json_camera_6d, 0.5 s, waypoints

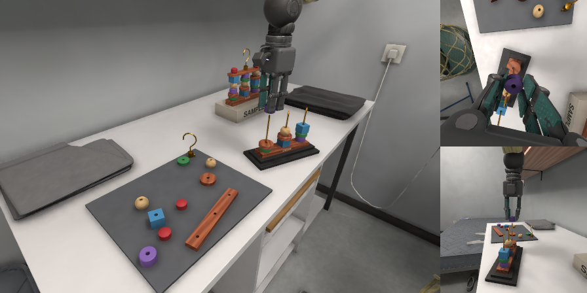R 143 -123 661, -1 86 51, -43 -46 77, 29. Camera 1204, 1 -86 -52
{"arm": {"position": [0.143, -0.123, 0.661], "rotation": [-0.901, 0.219, -0.375, -0.434, -0.465, 0.771], "gripper": 0.029}}

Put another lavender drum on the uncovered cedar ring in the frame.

{"arm": {"position": [0.143, -0.085, 0.685], "rotation": [-0.901, 0.219, -0.375, -0.434, -0.465, 0.771], "gripper": 0.018}}
